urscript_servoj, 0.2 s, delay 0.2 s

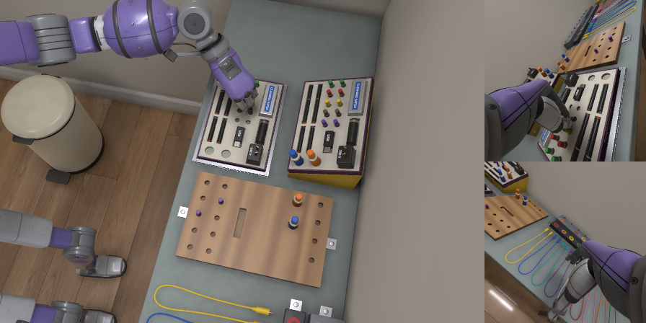R joints 24 33 -12 144 21 -103 33, 362 -192 129, -10 0 -99, 99 0 -10, 96, tips 15 -12 123, 21 106 124, 4 106 125, -13 107 122. L joints 38 39 2 76 72 -66 -69, 520 378 27, 19 2 -98, -65 75 -11, 0, tips 15 -37 124, 16 -57 125, 6 -44 67, -10 -41 60. Torso joints 449. Base. Camera 572 -119 914, -4 37 -93, 100 7 -2
servoj([0.4201, 0.5698, -0.2051, 2.5103, 0.3638, -1.8031, 0.5818]) # right
rq_move(0) # right
set_thumb([0.015, -0.012, 0.123]) # right
set_index([0.021, 0.106, 0.124]) # right
set_middle([0.004, 0.106, 0.125]) # right
set_ring([-0.013, 0.107, 0.122]) # right
servoj([0.6621, 0.6842, 0.0386, 1.3207, 1.2601, -1.1592, -1.1981]) # left
rq_move(255) # left
set_thumb([0.015, -0.037, 0.124]) # left
set_index([0.016, -0.057, 0.125]) # left
set_middle([0.006, -0.044, 0.067]) # left
set_ring([-0.010, -0.041, 0.060]) # left
set_torso([0.449])
set_base([0.000, 0.000, 0.0000])

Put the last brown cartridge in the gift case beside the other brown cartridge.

servoj([0.4672, 0.6574, 0.0822, 1.5466, 1.1160, -0.9386, -1.2215]) # left
set_thumb([0.016, -0.043, 0.123]) # left
set_index([0.017, -0.052, 0.124]) # left
set_base([0.000, 0.000, 0.0001])
